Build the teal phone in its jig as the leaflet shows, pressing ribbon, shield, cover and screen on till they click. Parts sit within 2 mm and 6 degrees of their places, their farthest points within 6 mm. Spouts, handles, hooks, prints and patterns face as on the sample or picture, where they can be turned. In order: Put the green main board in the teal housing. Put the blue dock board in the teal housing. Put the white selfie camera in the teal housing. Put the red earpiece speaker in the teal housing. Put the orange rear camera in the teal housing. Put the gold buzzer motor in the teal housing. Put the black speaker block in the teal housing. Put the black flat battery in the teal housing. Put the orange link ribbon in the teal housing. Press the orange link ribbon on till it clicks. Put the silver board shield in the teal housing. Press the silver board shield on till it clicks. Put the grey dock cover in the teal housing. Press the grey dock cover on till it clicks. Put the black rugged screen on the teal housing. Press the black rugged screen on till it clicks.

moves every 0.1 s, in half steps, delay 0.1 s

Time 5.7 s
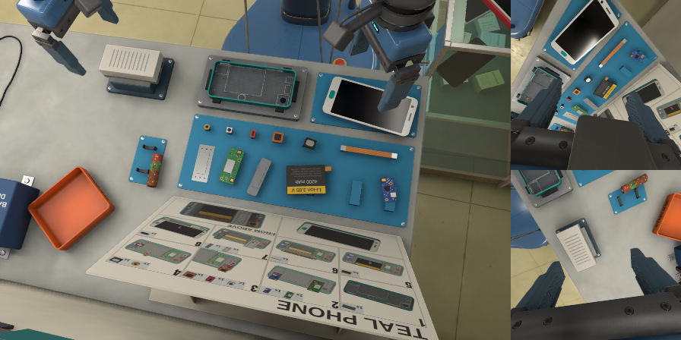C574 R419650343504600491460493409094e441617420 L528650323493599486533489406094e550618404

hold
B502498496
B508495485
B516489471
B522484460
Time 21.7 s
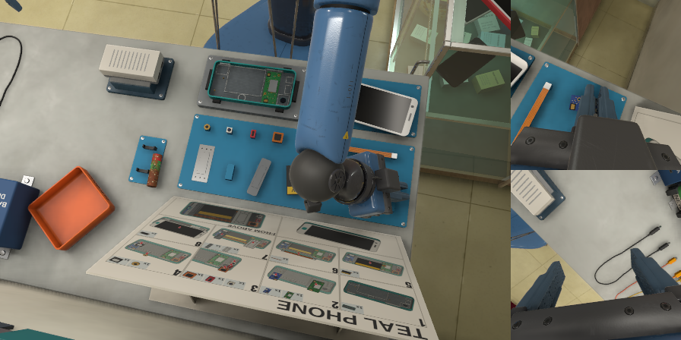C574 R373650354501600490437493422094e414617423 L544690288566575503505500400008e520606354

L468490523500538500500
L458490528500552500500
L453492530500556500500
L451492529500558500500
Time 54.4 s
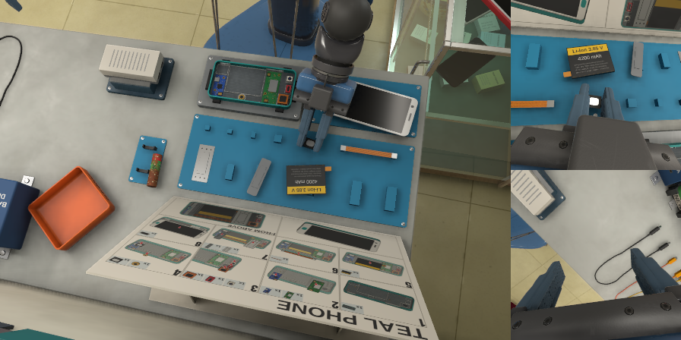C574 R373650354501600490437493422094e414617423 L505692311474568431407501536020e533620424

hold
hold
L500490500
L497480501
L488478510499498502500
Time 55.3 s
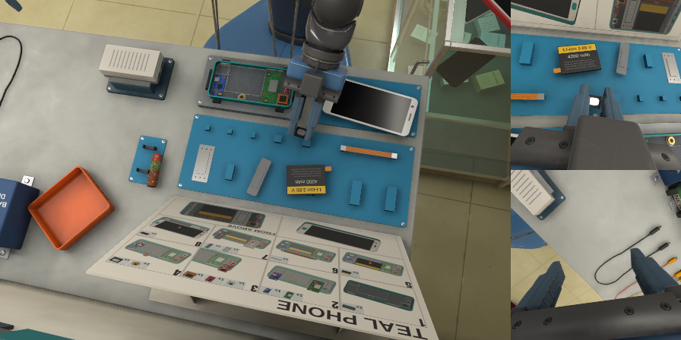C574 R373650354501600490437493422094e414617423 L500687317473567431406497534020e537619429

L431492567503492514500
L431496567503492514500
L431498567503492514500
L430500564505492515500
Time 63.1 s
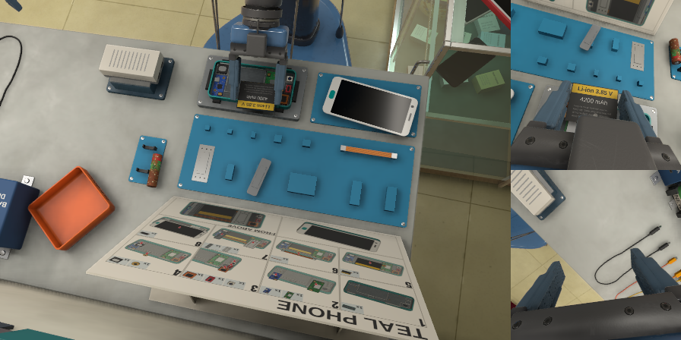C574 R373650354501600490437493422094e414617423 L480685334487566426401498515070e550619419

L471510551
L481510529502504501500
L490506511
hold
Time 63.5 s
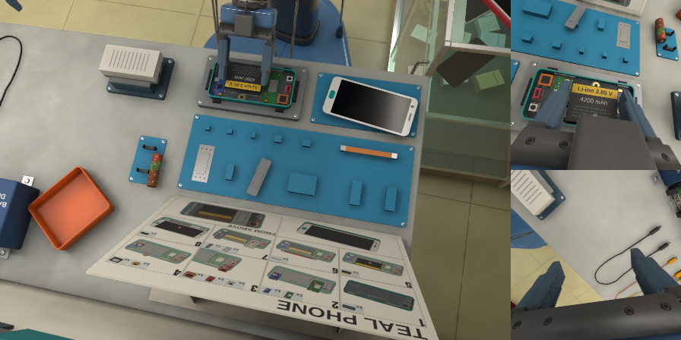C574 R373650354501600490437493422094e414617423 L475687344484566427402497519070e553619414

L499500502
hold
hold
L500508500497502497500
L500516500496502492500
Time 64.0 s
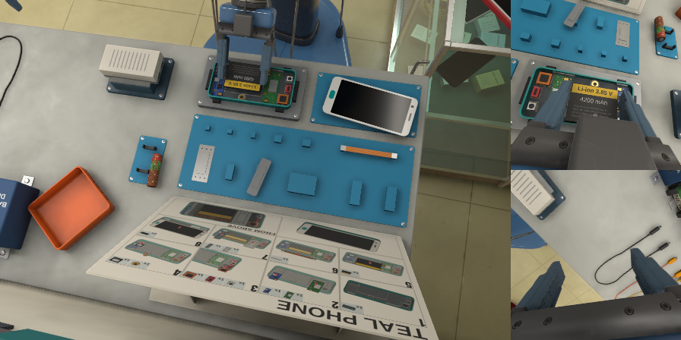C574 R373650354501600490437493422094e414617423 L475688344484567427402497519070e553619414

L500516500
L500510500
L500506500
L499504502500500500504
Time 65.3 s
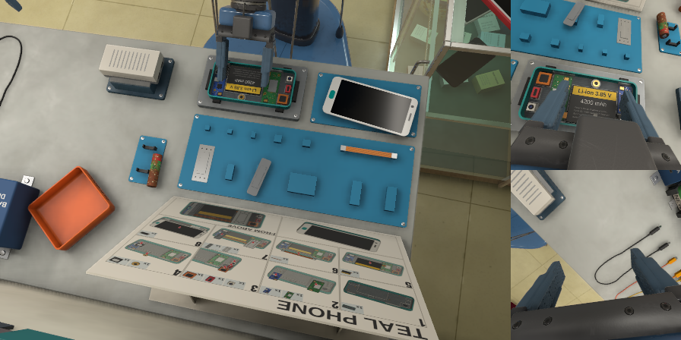C574 R373650354501600490437493422094e414617423 L475689343485566426402500521074e552619413

L525492471500522500460
L524496475500522500462
L523496477500520500500
L521496476501520498500
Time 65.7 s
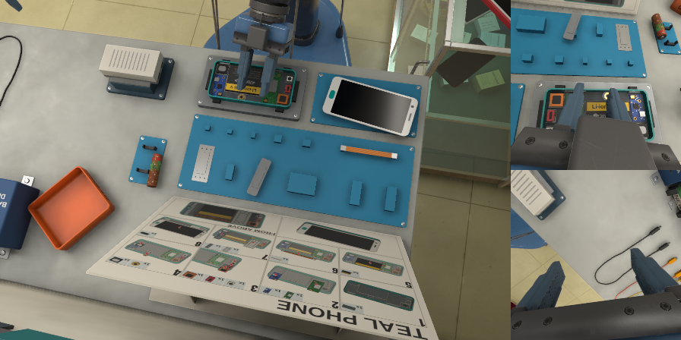C574 R373650354501600490437493422094e414617423 L480687337473566430407500536034e554617422

L521496476501520498500
L521494476500520500500
L523496478500518500500
L522498480498518499500
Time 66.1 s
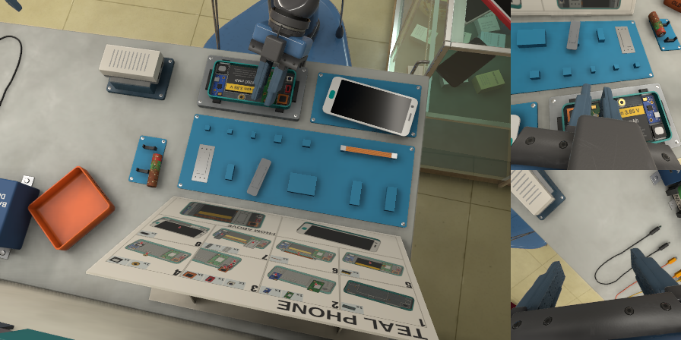C574 R373650354501600490437493422094e414617423 L484687332465567435412500548017e549616430

L519498481498518499500
L519498481500518500500
L519498481501518498500
L523498478501522498500
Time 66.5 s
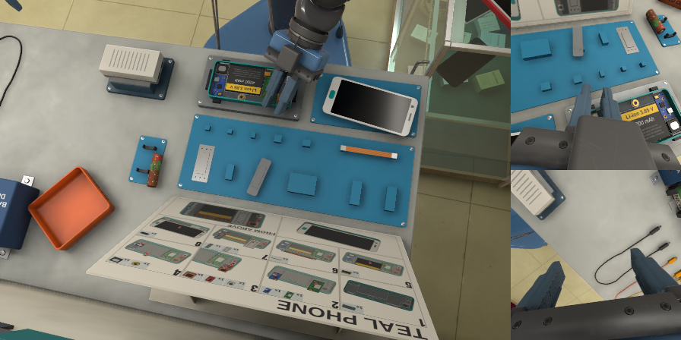C574 R373650354501600490437493422094e414617423 L489686328456567439419500558017e540617433

L532498471500530500500
L540496465500538500500
L550498463501544498500
L561500460501550498500
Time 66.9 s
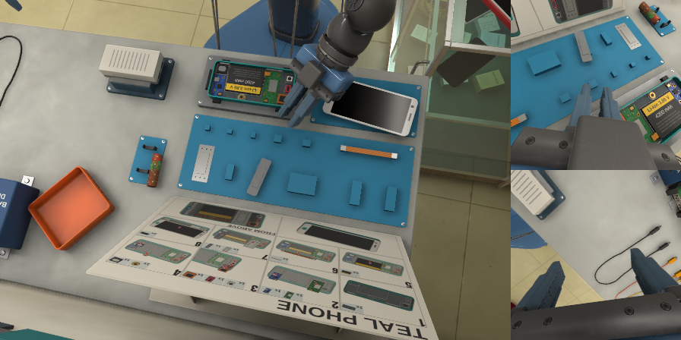C574 R373650354501600490437493422094e414617423 L497686321443567453437500577017e530620426

L567502460500554500500
L570504464501556498500
L571506468501556496500
L571506473501556496500
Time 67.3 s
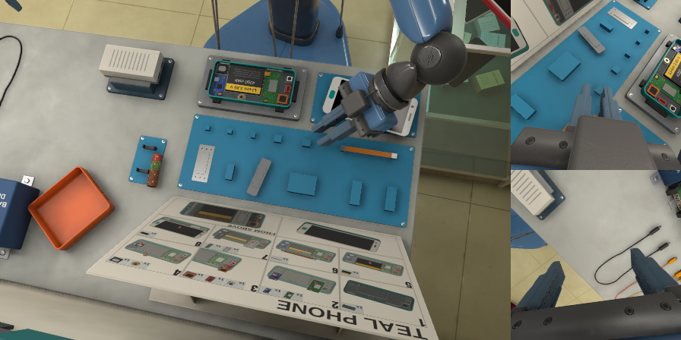C574 R373650354501600490437493422094e414617423 L512686312429567479472501596017e531622401

L571508481503554499500
L566512488503550499500
L553512496501540498500
L535512502501526498500
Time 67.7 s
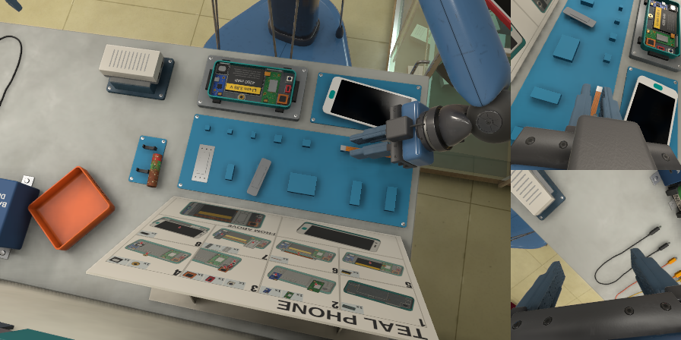C574 R373650354501600490437493422094e414617423 L527688308426567507510500599017e542616374

L519510507501514498500
hold
hold
hold
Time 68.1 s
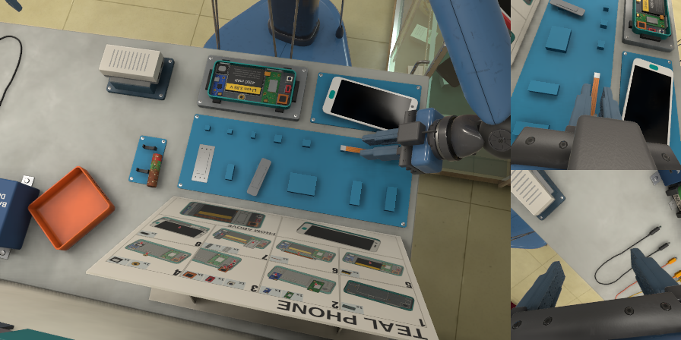C574 R373650354501600490437493422094e414617423 L530690309428567514519500598017e546612365

hold
L500506500501500498500
L500510500
L500510500
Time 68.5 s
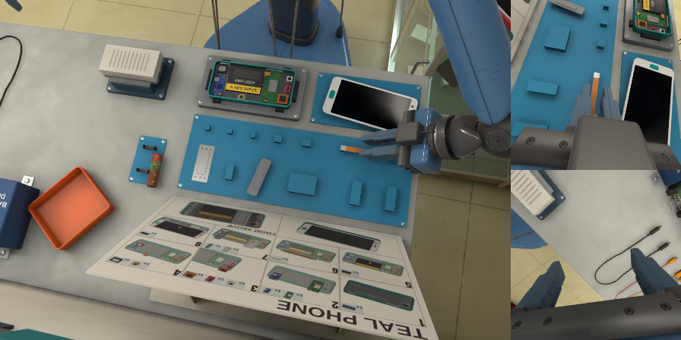C574 R373650354501600490437493422094e414617423 L530691309428568515519499598017e546612365

L500508500500500500497
L500506500
L500504500
hold
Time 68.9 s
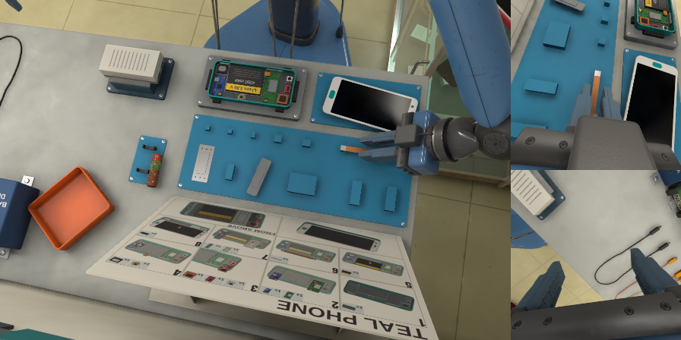C574 R373650354501600490437493422094e414617423 L530692309428568515519499598015e546611364

L500500500500500500497
hold
L500500500500500500497
hold
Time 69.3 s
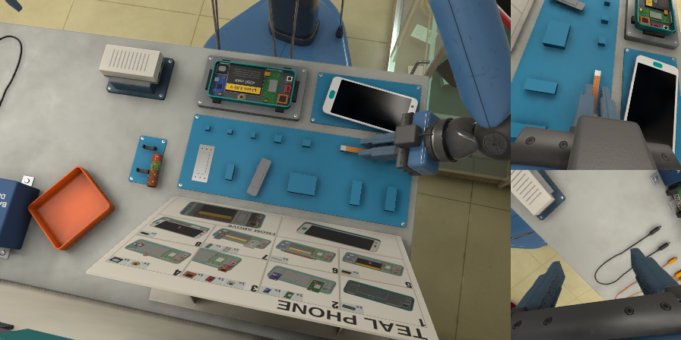C574 R373650354501600490437493422094e414617423 L530693309428568515519499598008e546611364

hold
L500490500
L497480501
L482478508498500499500
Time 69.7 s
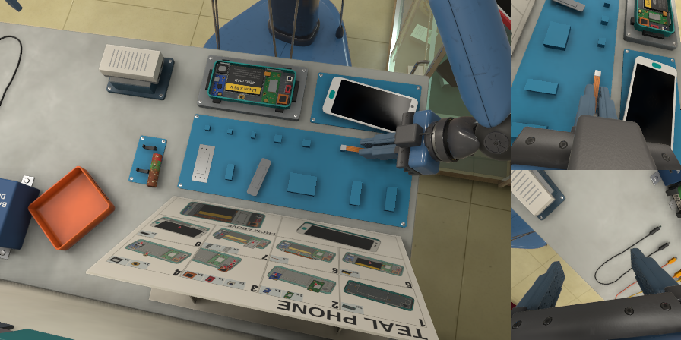C574 R373650354501600490437493422094e414617423 L530691309428568515519499598008e546611364

L463480521496500501500
L437482535493500502500
L414484545493500502500
L401488550492500504500
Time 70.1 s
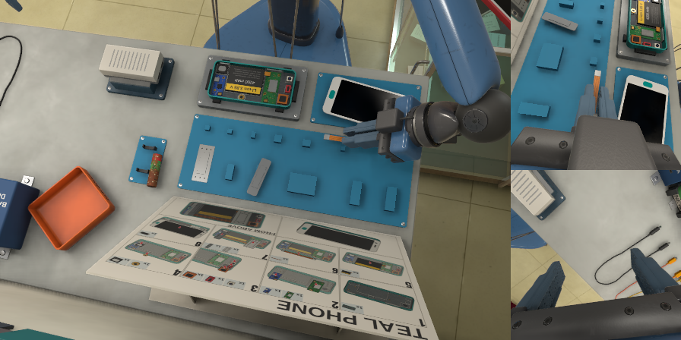C574 R373650354501600490437493422094e414617423 L522687313428569513519502598008e540617376

L401492550492500504500
L403494550492500504500
L403498550492500504500
L403500550492500504500
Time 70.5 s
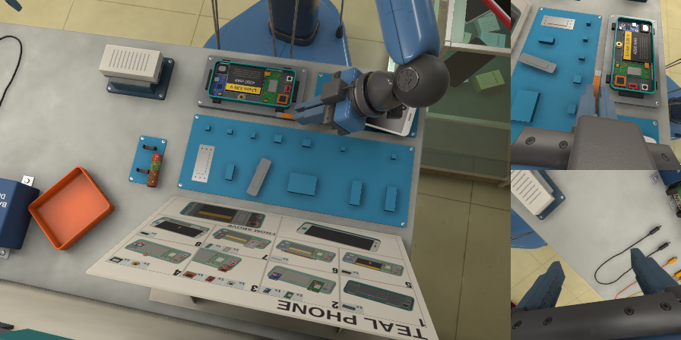C574 R373650354501600490437493422094e414617423 L498685326427568508520509598008e531622394

L404502548490500503500
L409506546490500503500
L420508539
L443510528495498502500
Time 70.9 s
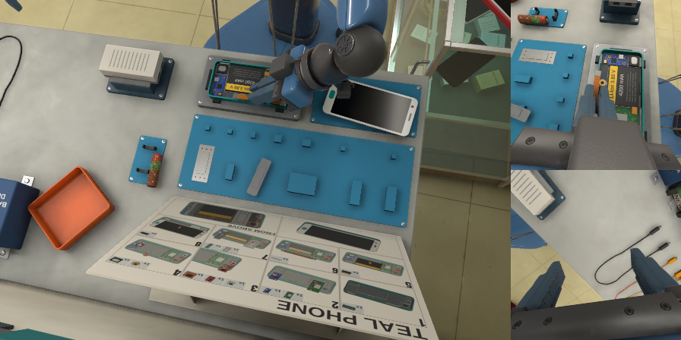C574 R373650354501600490437493422094e414617423 L478686336426568504520515597008e530622408

L467510516
L485506505
hold
hold
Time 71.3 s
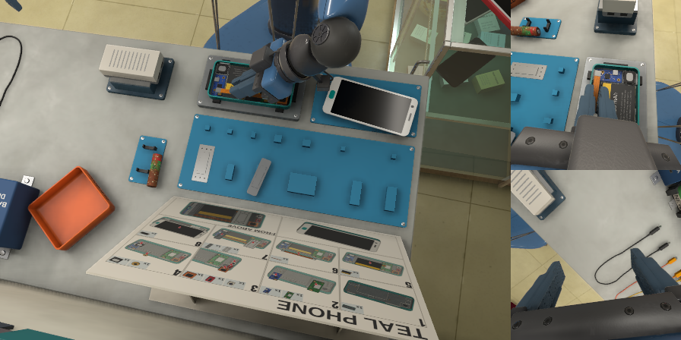C574 R373650354501600490437493422094e414617423 L471688339426567503519517597008e531622411

hold
L500506500500502500500
L500512500
L500510500
L500506500500500500504
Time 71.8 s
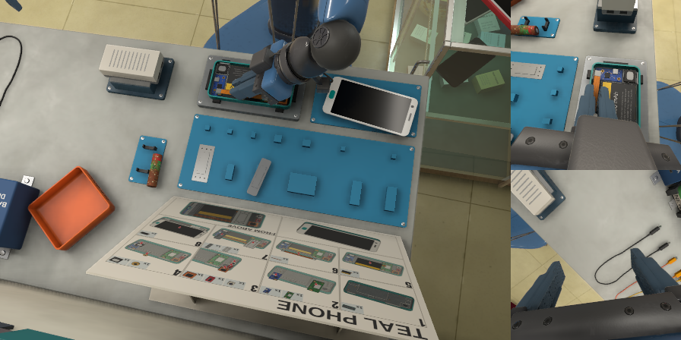C574 R373650354501600490437493422094e414617423 L471689339426567503520517597008e531622411

hold
hold
hold
hold
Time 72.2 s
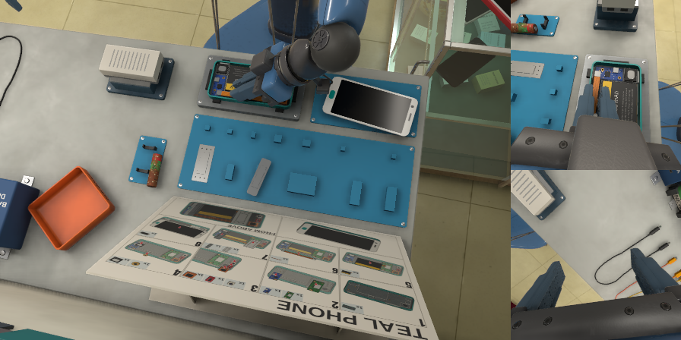C574 R373650354501600490437493422094e414617423 L471690339426567503520517597012e531622410

hold
L500494500502492501500
L499488497502480501540
L499490497504460501540
L501494498505444504540
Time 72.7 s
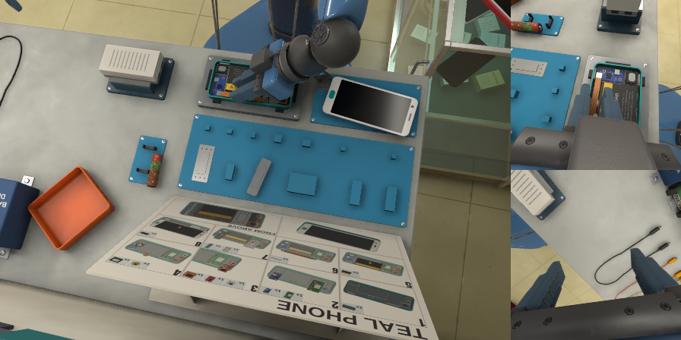C574 R373650354501600490437493422094e414617423 L471689339426567499513516598026e532622413

L501498496507436505540
L502498494507434505528
L502498494505444504500
L501500496503452503500
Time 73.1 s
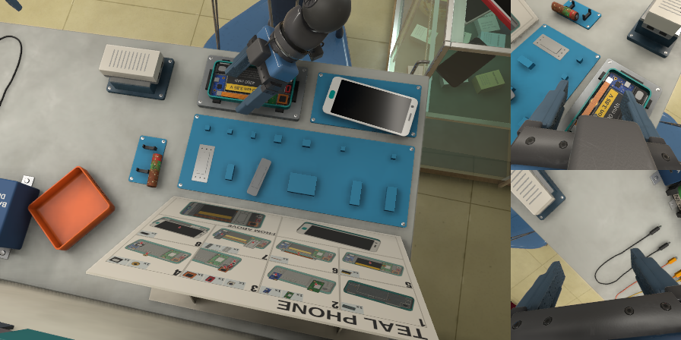C574 R373650354501600490437493422094e414617423 L471688338432566469468511594083e538619426

L501500496503456503500
L501500496503462503500
L503500497503468503500
L503500499503470503500
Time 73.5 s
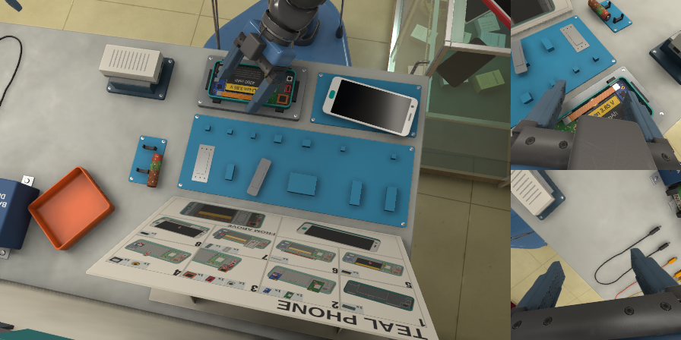C574 R373650354501600490437493422094e414617423 L472688337444566450439508579083e545618428

L503500499504470501500
L503500499504470501500
L501500496503468503500
L503500497503466503500
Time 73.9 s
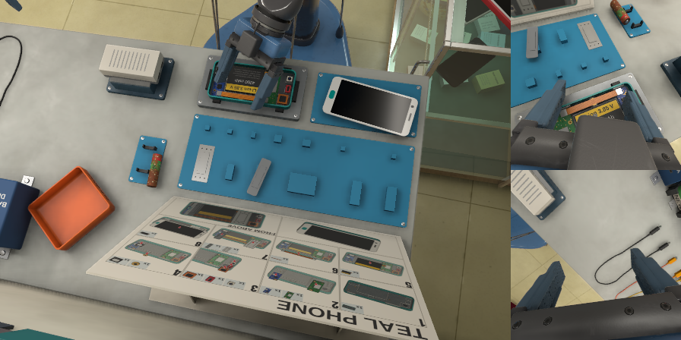C574 R373650354501600490437493422094e414617423 L472688337455566440423505564083e549618425

L503500497503464503500
L505500498505462504500
L505500498505460504500
L503500497503462503500
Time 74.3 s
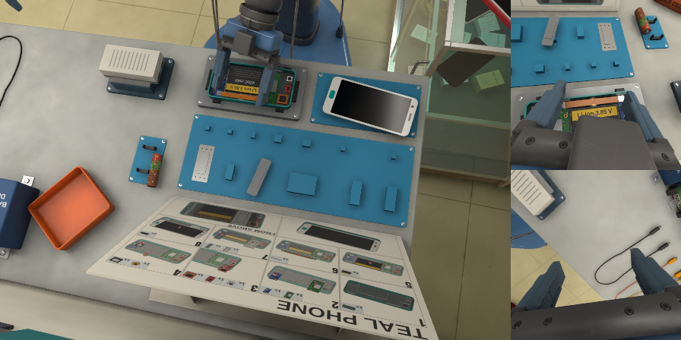C574 R373650354501600490437493422094e414617423 L473688336470567432409502541083e550619419

L503500499502472501500
L503502499502482501500
L502508501
L500510500
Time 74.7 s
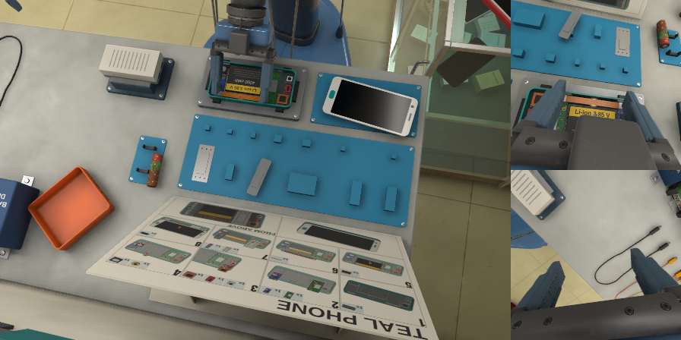C574 R373650354501600490437493422094e414617423 L473689336485568428402500520083e547620414

L500510500
L500512500
L500512500
L502514501
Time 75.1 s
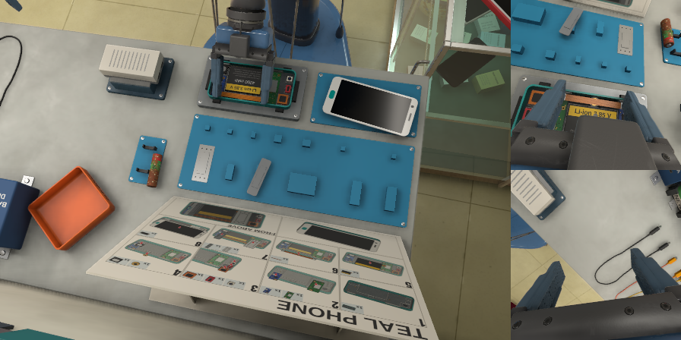C574 R373650354501600490437493422094e414617423 L473691336485568428402500520083e546620414

R500500500
L504514501
hold
hold
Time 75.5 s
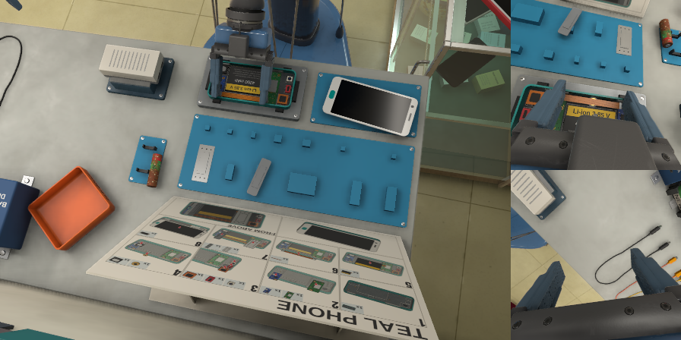C574 R373650355501600490437493422094e414617423 L473691336485567427402500520083e546620413

L506506502
L506496502
L503486499
L498478495502500501460
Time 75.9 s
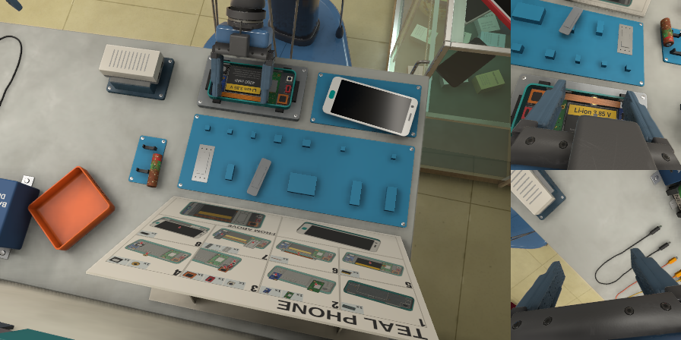C574 R373650354501600490437493422094e414617423 L473691336485568428402500520083e547620414

L490480486503500499460
L482484468503500499460
L467488444504500499500
L456492422507500498500
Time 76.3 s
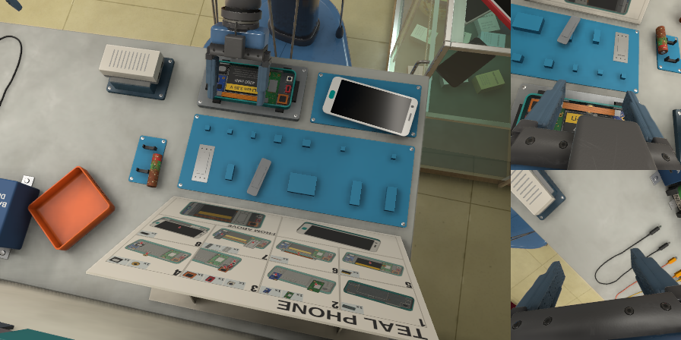C574 R373650354501600490437493422094e414617423 L471687332486569429402500520083e544621413

L450498414509500499466
L450504414507500498500
L454508422507500498500
L460512433507500498500
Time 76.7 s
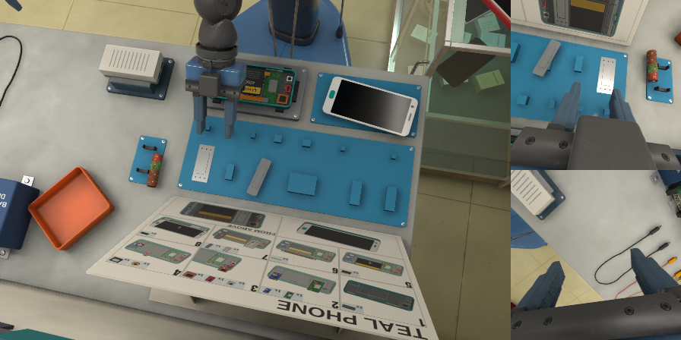C574 R373650354501600490437493422094e414617423 L461686314486573433402500520043e528622403

L474514454504500499500
L487514476
L494510492502500501500
hold
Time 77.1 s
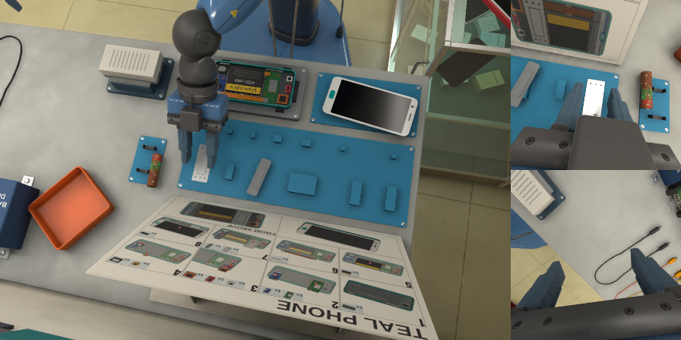C574 R373650354501600490437493422094e414617423 L454689304487575435402500520038e518621394

hold
hold
L499514502
L500528500498498499500
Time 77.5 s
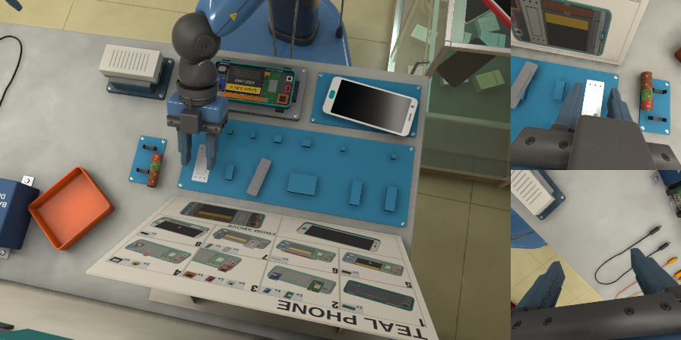C574 R373650354501600490437493422094e414617423 L454690303487576436402500520038e517621393

L500524500
L499514502500500500497
hold
L500502500
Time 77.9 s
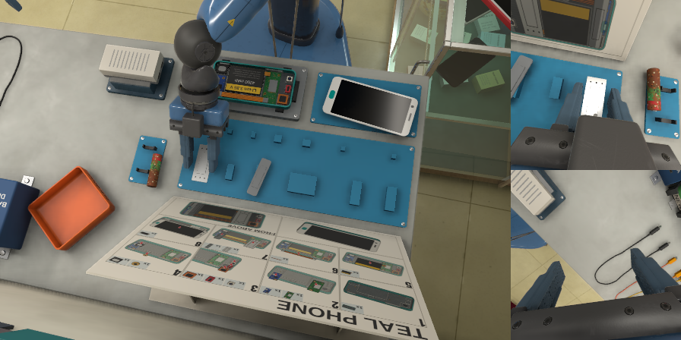C574 R373650354501600490437493422094e414617423 L454695303487575435402500519038e516620392

L500502500500500500497
hold
L500500500500500500497
hold
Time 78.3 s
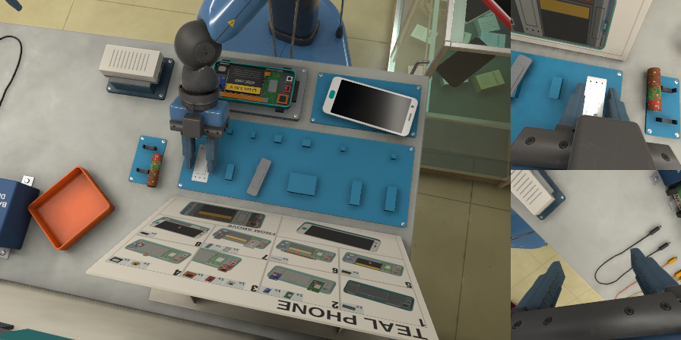C574 R373650354501600490437493422094e414617423 L454695303487575435402500519030e516620391

hold
L502490501
L503480503
L510474512
L522474527
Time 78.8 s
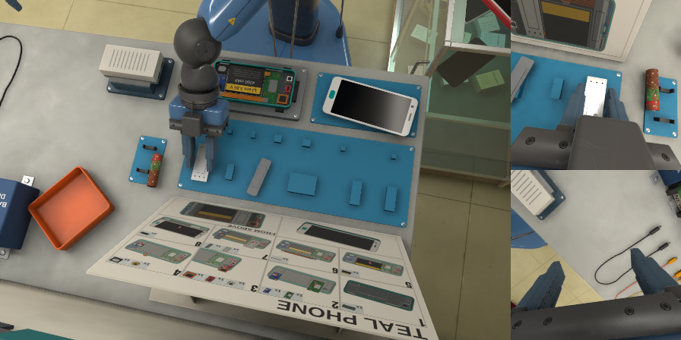C574 R373650354501600490437493422094e414617423 L454693304487575435402500519030e517620392

L543474547
L559478566
L568484576
L568488576
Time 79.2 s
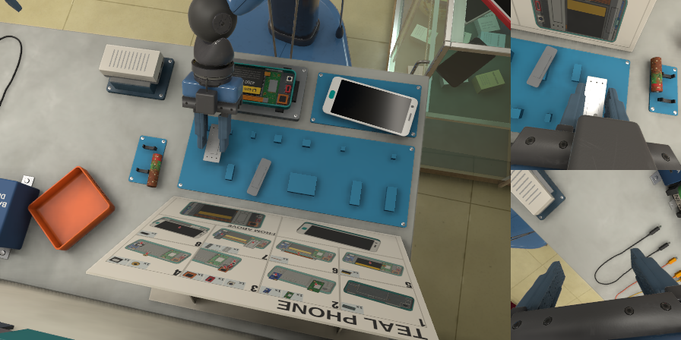C574 R373650354501600490437493422094e414617423 L463688313487575436402500519030e528622403

L568494576
L567500575
L562506569
L557508561
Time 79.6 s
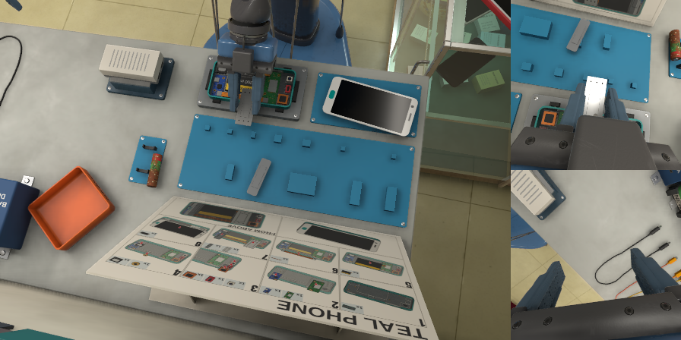C574 R373650354501600490437493422094e414617423 L478686330487575435402500519030e545620417

L539510544
L523510525
L511506510
hold
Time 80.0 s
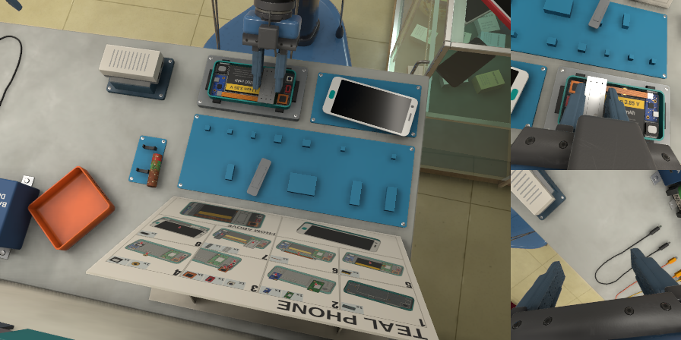C574 R373650354501600490437493422094e414617423 L487688339487575435402500519030e554617423

L498500499
hold
hold
L500506500
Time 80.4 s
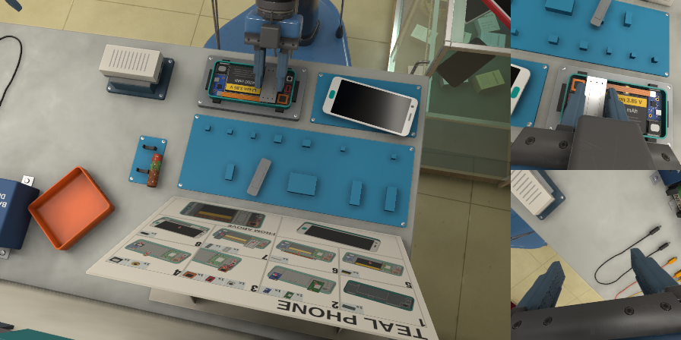C574 R373650354501600490437493422094e414617423 L487688340487575435402500519030e555617423

L500512500
L500510500
L498504499502500501504
hold
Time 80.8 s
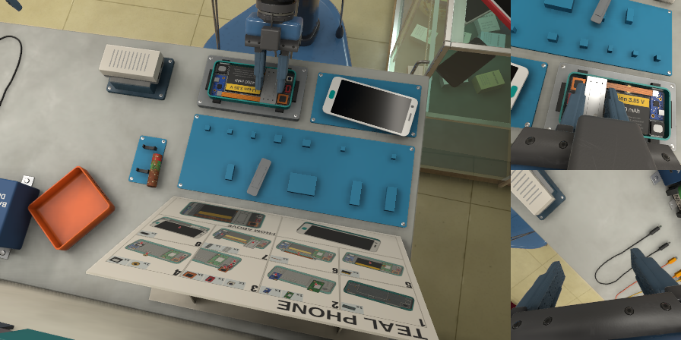C574 R373650354501600490437493422094e414617423 L487690340487575435402500519030e554617423

L500500500500500500500
hold
hold
hold
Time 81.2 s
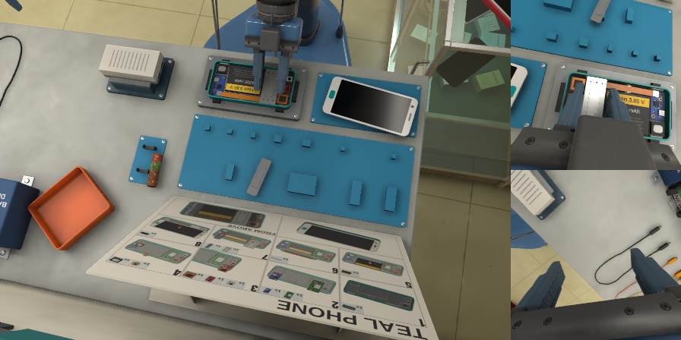C574 R373650354501600490437493422094e414617423 L487691340487576436402500519034e554617423

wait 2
L500494500
L499490502500500500472
L499492502
L500496500
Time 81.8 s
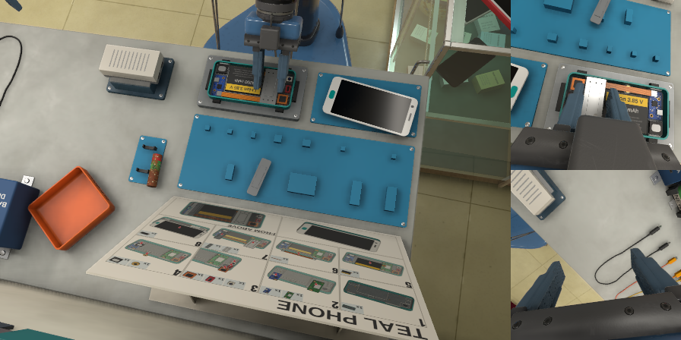C574 R373650354501600490437493422094e414617423 L487689340487576436402500519034e554617423

hold
hold
hold
hold
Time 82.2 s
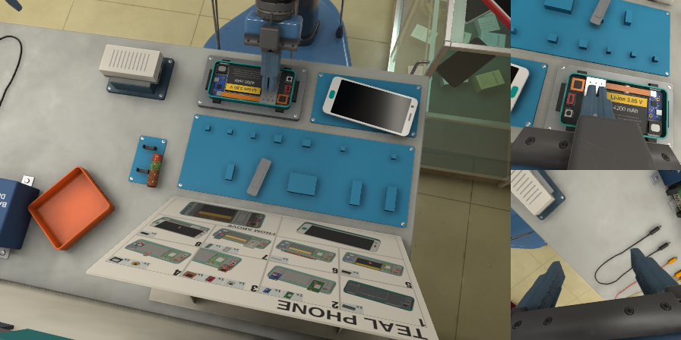C574 R373650354501600490437493422094e414617423 L487689340487576436402500519003e554617423

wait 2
L500502500
L500504500
L500506500
L500508500
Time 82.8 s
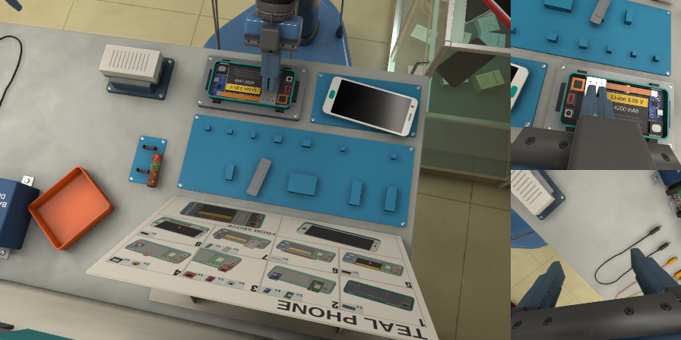C574 R373650354501600490437493422094e414617423 L487690340487576436402500519003e554617423

L500512500
L502516501
L502516501
hold
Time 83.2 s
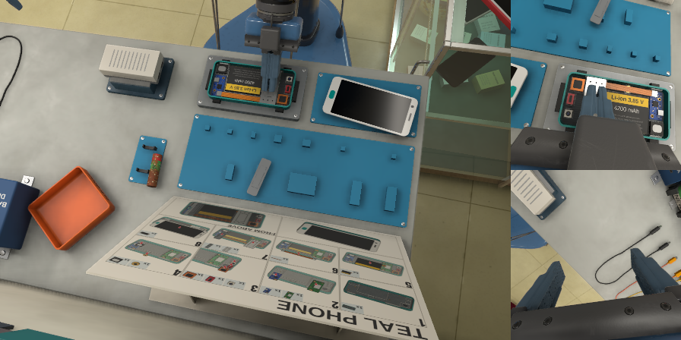C574 R374650355501600490437493422094e414617423 L487690340487575435402500519003e554617423

hold
L502522501
L502528501
hold
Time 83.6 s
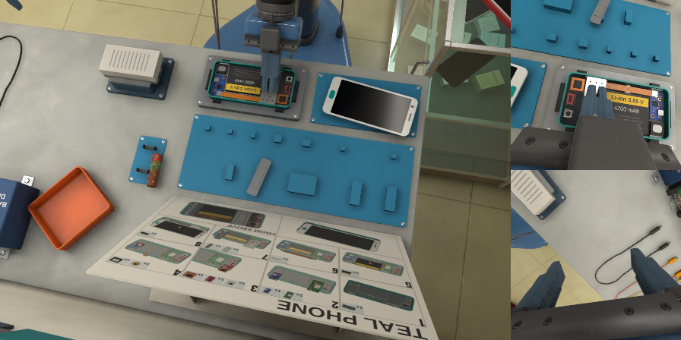C574 R374650355501600490437493422094e414617423 L487690340487574434402500519003e554617423

L502528501
hold
hold
L500512500
